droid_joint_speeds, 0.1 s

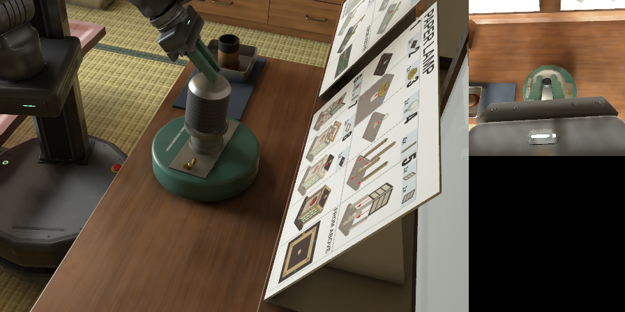R joints -58 32 70 21 44 146, 407 549 258, 9 61 -79, 99 -15 0, 17. Torso joints 364. Camera 1293 582 849, -74 2 -68, -2 100 5

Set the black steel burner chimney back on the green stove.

[-0.02, 0.05, -0.03, -0.03, 0.01, 0.04, 0.92, 0.000]
